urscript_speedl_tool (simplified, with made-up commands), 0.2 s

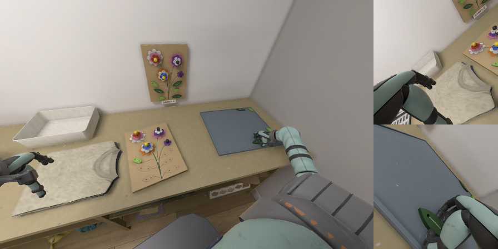R 466 600 472, 0 100 0, -25 0 97, 13, tips 14 21 91, 15 57 91, 6 36 56. L -368 353 142, 0 100 0, 50 0 -87, 81, tips 13 10 103, 18 -89 104, 3 -90 105. Base. Head -30 40. Camera 606, 3 70 71, 100 -5 0

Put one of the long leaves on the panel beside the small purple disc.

right: speedl(in_tool([0.001, 0.001, -0.030, 0.00, 0.00, 0.00]), a=5)
right: rq_move(255)
right: set_thumb([0.000, 0.000, 0.000])
right: set_index([0.000, 0.000, 0.000])
right: set_middle([0.000, 0.000, -0.006])
left: speedl(in_tool([0.000, 0.000, 0.000, 0.00, 0.00, 0.00]), a=5)
left: rq_move(0)
left: set_thumb([0.000, 0.000, 0.000])
left: set_index([0.000, 0.000, 0.000])
left: set_middle([0.000, 0.000, 0.000])
set_base([0.000, 0.000, 0.00])
set_head([0.00, 0.00])
